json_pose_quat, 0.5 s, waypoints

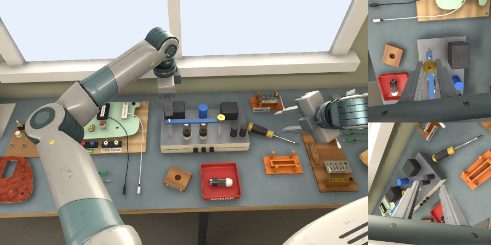R 590 -120 244, 51 33 -79, -65 -45 -61, 44. L 671 235 221, 0 0 -100, 99 10 0, 26. Base. Camera 39 163 957, 61 2 -79, 0 -100 -3
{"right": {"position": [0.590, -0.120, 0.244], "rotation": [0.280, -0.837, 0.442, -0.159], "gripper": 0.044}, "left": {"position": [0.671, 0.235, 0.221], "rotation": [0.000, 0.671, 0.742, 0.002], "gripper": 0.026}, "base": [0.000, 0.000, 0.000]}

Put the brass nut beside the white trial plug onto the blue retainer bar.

{"right": {"position": [0.589, -0.120, 0.243], "rotation": [0.279, -0.838, 0.442, -0.159]}, "left": {"position": [0.671, 0.236, 0.175], "gripper": 0.001}, "base": [0.001, 0.000, 0.000]}
